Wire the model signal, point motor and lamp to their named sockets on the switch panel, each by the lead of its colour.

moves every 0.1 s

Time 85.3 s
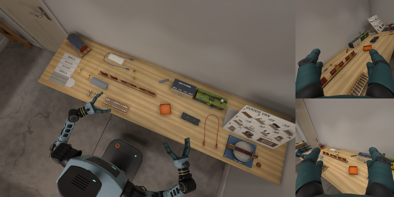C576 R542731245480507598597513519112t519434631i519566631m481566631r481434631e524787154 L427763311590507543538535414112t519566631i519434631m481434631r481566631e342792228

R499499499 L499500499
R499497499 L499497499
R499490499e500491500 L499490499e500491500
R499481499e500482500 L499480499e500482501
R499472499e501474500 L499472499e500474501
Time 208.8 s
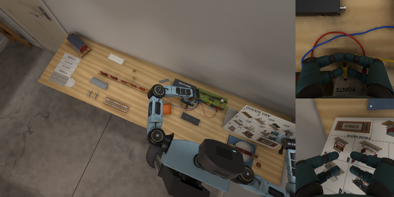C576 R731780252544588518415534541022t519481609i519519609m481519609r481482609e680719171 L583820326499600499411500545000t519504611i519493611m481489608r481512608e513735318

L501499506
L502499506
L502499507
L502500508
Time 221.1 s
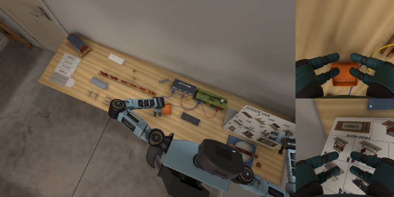C576 R731780252544588518415534541022t519481609i519519609m481519609r481482609e680719172 L519815309496600500497500600021t519519609i519482609m481481609r481518609e456725291

hold
L500500499
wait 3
L499503499
L498507498500500501500
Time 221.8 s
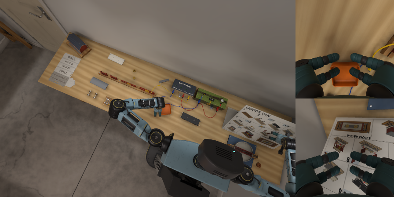C576 R731780252544588518415534541022t519481609i519519609m481519609r481482609e680719172 L519815309496600500497500600021t519519609i519482609m481481609r481518609e456725292

L498514497
L498519497
L499522498
L501522497e508509508
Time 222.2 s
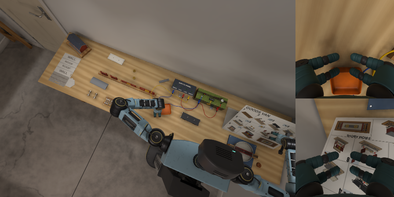C576 R731780252544588518415534541022t519481609i519519609m481519609r481482609e680719172 L519822308495600500497500600021t519519609i519482609m481481609r481518609e458726294

L505518497
L509512495
L512506495
L514502493
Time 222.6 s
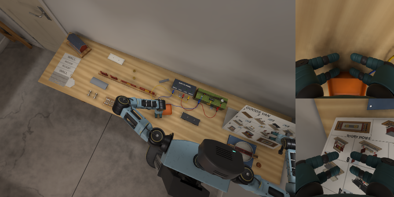C576 R731780252544588518415534541022t519481609i519519609m481519609r481482609e680718172 L522826307495600500497500600021t519519609i519482609m481481609r481518609e461728297

L515500493
L515500493
L513500495
L509500496
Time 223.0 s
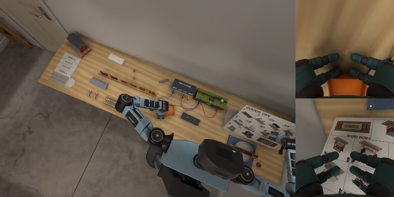C576 R731780252544588518415534541022t519481609i519519609m481519609r481482609e680718172 L527826305495600500497500600021t519519609i519482609m481481609r481518609e465730301

L503498497
L498494498
L495486499
L494478499
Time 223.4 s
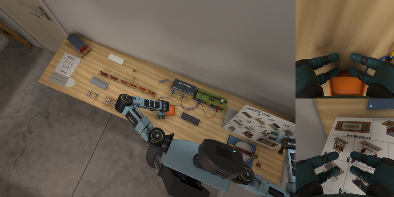C576 R731780252544588518415534541022t519481609i519519609m481519609r481482609e680718172 L527823305495600500497500600021t519519609i519482609m481481609r481518609e464729301

L495476499
L496479499
L498486500
hold
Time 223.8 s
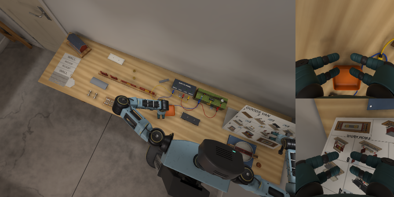C576 R731780252544588518415534541022t519481609i519519609m481519609r481482609e680718172 L526817305495600500497500600021t519519609i519482609m481481609r481518609e461727297

hold
hold
hold
L499496499
L498491500502500499500
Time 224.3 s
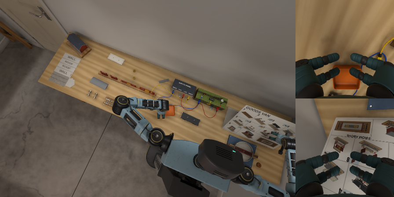C576 R731780252544588518415534541022t519481609i519519609m481519609r481482609e680718172 L526816305495600500497500600021t519519609i519482609m481481609r481518609e461727297

L498484506505500498500
L498478513508501497500
L498474524510501497500
L499475534511501497500
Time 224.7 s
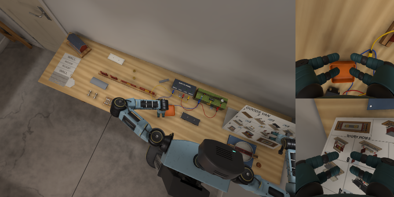C576 R731780252544588518415534541022t519481609i519519609m481519609r481482609e680718172 L526810308498600507497493600021t519519609i519482609m481481609r481518609e457725293

L499485544509500498500
L499499548
L499515544499501501500e516500519
L499527537494501502500e521501524
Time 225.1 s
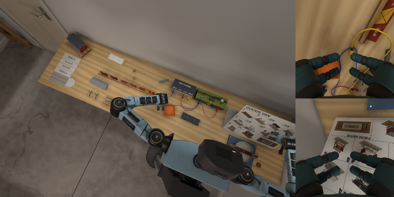C576 R731780252544588518415534541022t519481609i519519609m481519609r481482609e680718172 L525808323499599513497487599021t519519609i519482609m481481609r481518609e458724295

L499533526490501503500e525503526
L499533516490500503500
L499527507492500502500
L499519502495500501500
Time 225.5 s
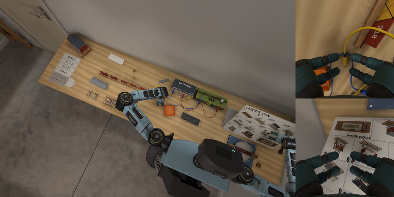C576 R731780253544588518415534541022t519481609i519519609m481519609r481482609e680719171 L525819330496600502498498600021t519519609i519482609m481481609r481518609e466726303

L499511499
hold
hold
L499500499
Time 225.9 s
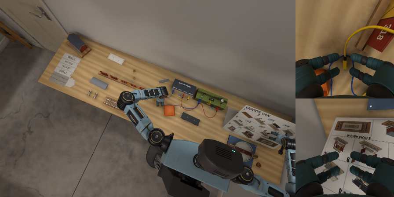C576 R731780252544588518415534541022t519481609i519519609m481519609r481482609e680719171 L525821330495600500498500600021t519519609i519482609m481481609r481518609e468727304

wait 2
L499500499
L498502499
L498504499
L497505499
L498505499
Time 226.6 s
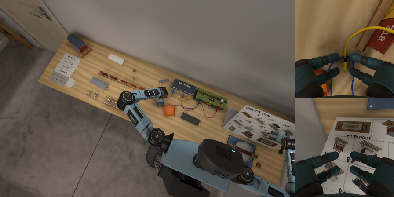C576 R731780252544588518415534541022t519481609i519519609m481519609r481482609e680719171 L525822330495600500498500600021t519519609i519482609m481481609r481518609e468727304

L498505499
L499506499
L499506499
L500506499
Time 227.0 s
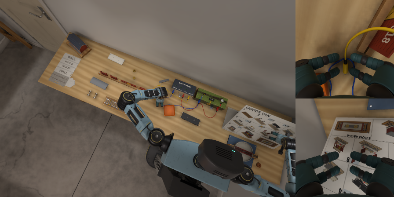C576 R731780252544588518415534541022t519481609i519519609m481519609r481482609e680719171 L525824330495600500499500600021t519519609i519482609m481481609r481518609e468728304

L499506499
L499506499
L499506500
L499505500
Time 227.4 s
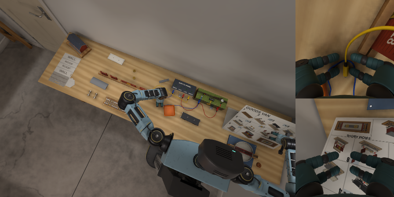C576 R731780252544588518415534541022t519481609i519519609m481519609r481482609e680719171 L525826330495600500498500600021t519519609i519482609m481481609r481518609e469729305

L499506500
L499507499m500500501r500501501
L499500500
L499499500m500500502r500501502
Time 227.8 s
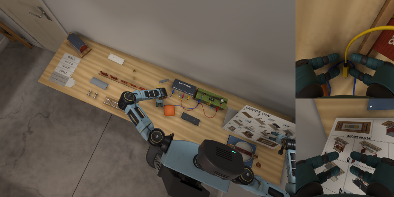C576 R731780252544588519415534541022t519481609i519519609m481519609r481482609e680719172 L525827330496600500498500600020t519519609i519482609m481482607r481518607e469729305

Lm500499503r500501503
hold
Lr500502502
Lr500502502
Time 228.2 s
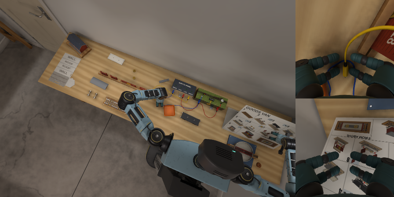C576 R731780252544588518415534541022t519481609i519519609m481519609r481482609e680719171 L525826330496600500499500600021t519519609i519482609m481482609r481518609e469729305

Lt500495501i500504501m500505501r500495501
Lt500495500m500505500r500495500
Lt500495500i500505500m500505500r500495500
Lt500495500i500505500m500505500r500495500
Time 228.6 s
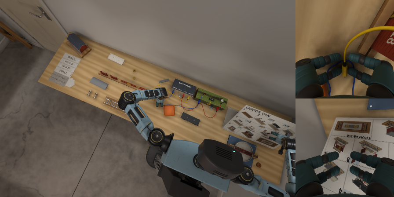C576 R731780252544588518415534541022t519481609i519519609m481519609r481482609e680719171 L525826330496600500499500600014t519515609i519485609m481486609r481514609e469729305

L499501499t500495500i500505500m500505500r500495500
Lt500495500i500505500m500499500r500501500
Lt500495500i500505500m500499500r500501500
Lt500495500i500505500
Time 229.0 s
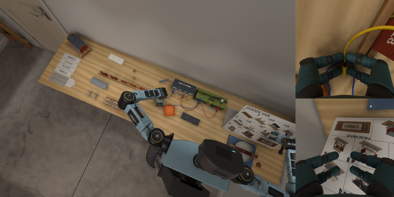C576 R731780252544588518415534541022t519481609i519519609m481519609r481482609e680719171 L525826330496600500498500600002t519508609i519491609m481487609r481513609e469729305

Lt500495500i500505500
Li500503499
Lt500496496i500506495m500505497r500495497
Lt500492493i500512490m500511493r500489493
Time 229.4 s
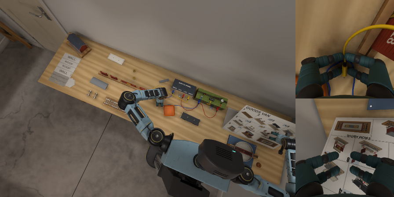C576 R731780252544588518415534541022t519481609i519519609m481519609r481482609e680719172 L525826330495600500499500600000t519507611i519491611m481487609r481513609e469729305

Lt500489490i500517485m500516488r500484488
hold
Li500515487
hold
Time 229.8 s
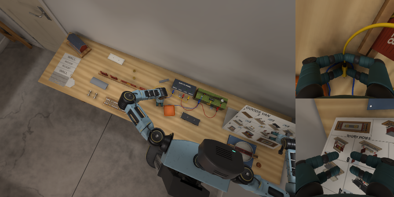C576 R731780252544588518415534541022t519481609i519519609m481519609r481482609e680719171 L525827330495600500499500600000t519505608i519494609m481489608r481511608e469729305

hold
L499496499
L499490499
L499481500502500500500
L500472500504499499500
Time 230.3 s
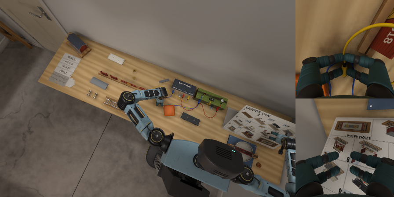C576 R731780253544588518415534541022t519481609i519519609m481519609r481482609e680719171 L525824330495600500498499600000t519505608i519494609m481489608r481511608e468728304

L501463503508498498500
L502456506511495497500
L504454509515493495500i500514488
L507453513518491493500
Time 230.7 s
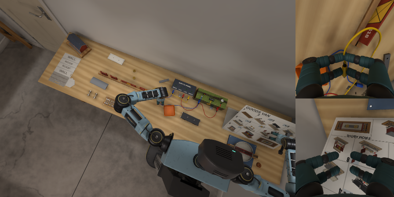C576 R731780252544588518415534541022t519481609i519519609m481519609r481482609e680719171 L525811332498599512494488599000t519505608i519494609m481489608r481511608e462725299

L508455516520490492500
L510455518520489491500
L512457517518488490500
L517459514515488490500
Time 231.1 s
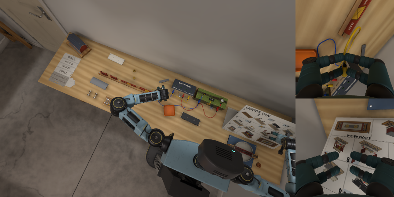C576 R731780252544588518415534541022t519481609i519519609m481519609r481482609e680719171 L528798337504595531482470594000t519505608i519494609m481489608r481511608e457723294

L526465507509488489500
L535472499504488488500e514494517
L546483488499488486500e522494524
L555491479496488485500e530494529
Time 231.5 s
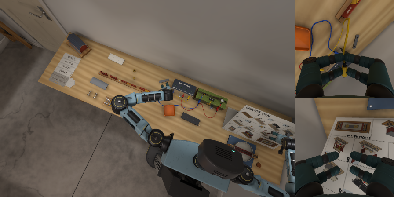C576 R731780252544588518415534541022t519481609i519519609m481519609r481482609e680719172 L537787340510591541465464587000t519505608i519494609m481489608r481511608e461721298

L561498473494488485500
L563500470493488485500
L564501469492489485500
L564501469491489485500
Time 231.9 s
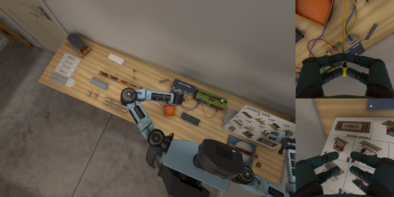C576 R731780252544588518415534541022t519481609i519519609m481519609r481482609e680719171 L558785332519590538448476582000t519505608i519494609m481489608r481511608e474721309

L565501469490489485500e551507525
L565501469489489486500e554506522
L565500469489489487500
L563501469489488488500
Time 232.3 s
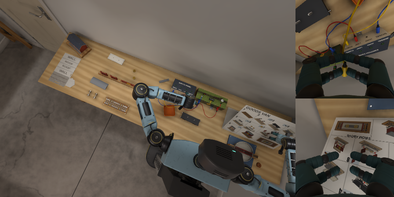C576 R731780252544588518415534541022t519481609i519519609m481519609r481482609e680719171 L583786321530590530434496575000t519505608i519494609m481489608r481511608e492723317

L560505471489488489500
L556512473488488492500
L548520477487488497500
L540528480486489502500
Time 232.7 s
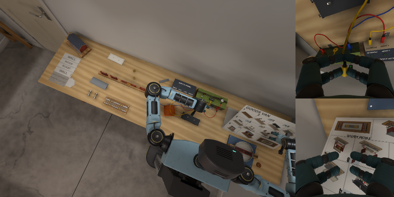C576 R731780252544588518415534541022t519481609i519519609m481519609r481482609e680719171 L602789312534591523425512565000t519505608i519494609m481489608r481511608e510728319

L532534485486489507500
L527538487485489511500
L525539489485489513500
L524539489486489515500
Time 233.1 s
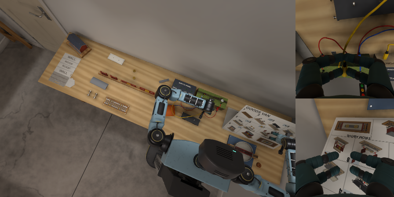C576 R731780252544588518415534541022t519481609i519519609m481519609r481482609e680719171 L611799308524596513417514554000t519505608i519494609m481489608r481511608e526735317

L523538491488490515500
L521537493490491515500
L516533496492493513500
L510529499494495510500
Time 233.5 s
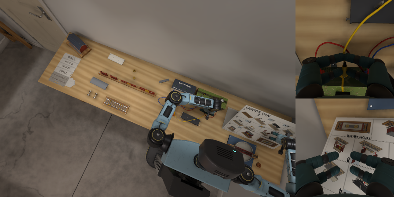C576 R731780252544588518415534541022t519481609i519519609m481519609r481482609e680719171 L620814305504600499409504542000t519505608i519494609m481489608r481511608e542742309

L504522501496497507500
L501515502
L499509501
hold
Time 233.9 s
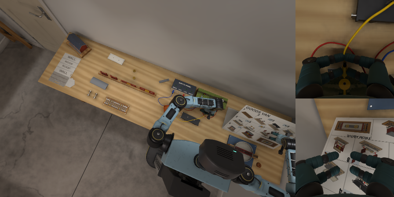C576 R731780252544588518415534541022t519481609i519519609m481519609r481482609e680719171 L621820305498600495408500539000t519505608i519494609m481489608r481511608e548745304

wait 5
L498499500
hold
hold
hold
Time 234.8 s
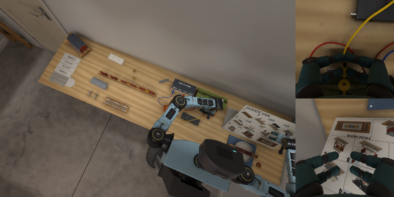C576 R731780252544588518415534541022t519481609i519519609m481519609r481482609e680719171 L621820305498600496408500539000t519505608i519494609m481489608r481511608e548745304

hold
L499499501500499500500
L500499503
L501498505501498499500
L501498506
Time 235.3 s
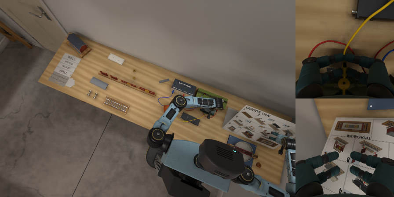C576 R731780252544588518415534541022t519481609i519519609m481519609r481482609e680719171 L621820307498600496407500538000t519505608i519494609m481489608r481511608e548745304

L501498506502498499500e504495500
L501499506
L501499505502499499500
L501499505
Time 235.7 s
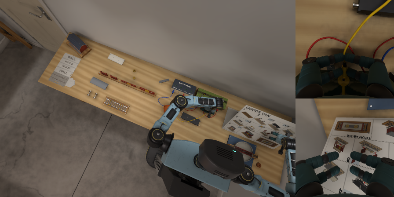C576 R731780252544588518415534541022t519481609i519519609m481519609r481482609e680719171 L622820308499600498407500537000t519505608i519494609m481489608r481511608e549743304

L501499506501499499500
L501499506
L502499506
L502500506
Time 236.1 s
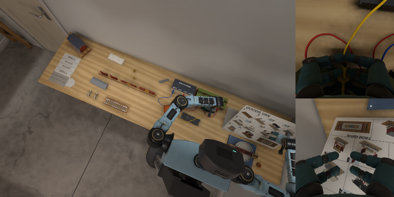C576 R731780252544588518415534541022t519481609i519519609m481519609r481482609e680719171 L623820311499600498407500536000t519505608i519494609m481489608r481511608e550743303

L502500506
L501499508
L501499509
L501500510
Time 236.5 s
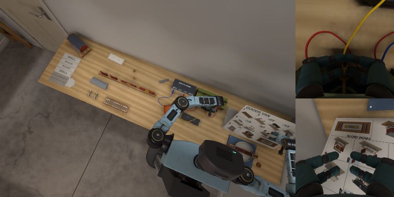C576 R731780252544588519415534541022t519481609i519519609m481519609r481482609e680719171 L624820312500600498407500536000t519505608i519494609m481489608r481510608e551743302

L501500509t500493494i500512490m500512491r500489492
Lt500495496i500510493m500509494r500492494
Lt500496498i500507496m500505497r500495497
L499501505t500498499i500504498m500502499r500498499
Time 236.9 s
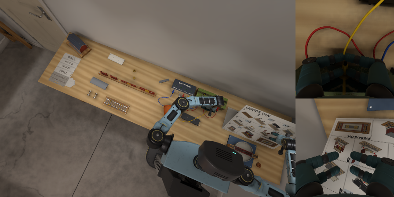C576 R731780252544588519415534541022t519481609i519519609m481519609r481482609e680719172 L624819312500600499407500536000t519505608i519493609m481490608r481510608e552743302

L499501504
L499501502
hold
Lr500496498
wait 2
L499500500500500500500
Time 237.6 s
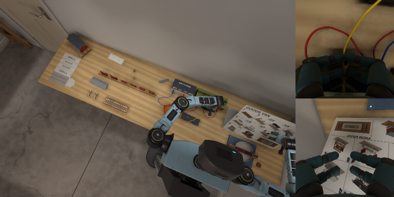C576 R731780252544588519415534541022t519481609i519519609m481519609r481482609e680719172 L624820312500600499407500536000t519505609i519493610m481490608r481511608e551743302

hold
hold
hold
L499499500
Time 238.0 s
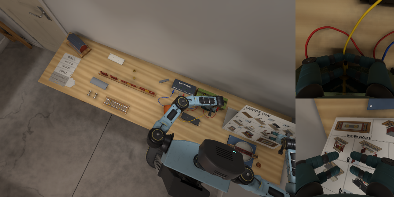C576 R731780252544588518415534541022t519481609i519519609m481519609r481482609e680719172 L624820312500600499407500536000t519505609i519493610m481490608r481511608e551743302

hold
hold
L499500500
hold
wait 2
